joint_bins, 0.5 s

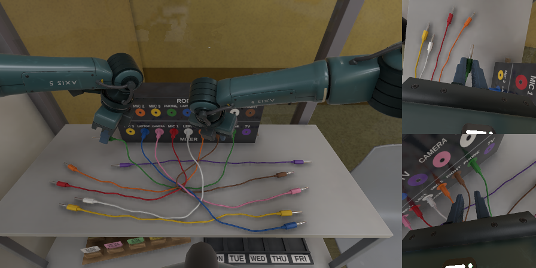R joints 100 13 -110 90 -109 79 -74, 542 -49 902, 45 -20 -87, -41 -91 0, 23. L joints 104 34 -111 91 -96 99 -39, 506 258 929, 3 48 -88, 100 -6 0, 13. Torso joints 346. Base. Head 0 41. Camera 113 0 1282, 75 0 -66, 0 -100 0

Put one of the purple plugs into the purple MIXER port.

130 153 123 138 133 146 164 52 134 113 135 143 116 117 86 0 128 128 128 128 128 128
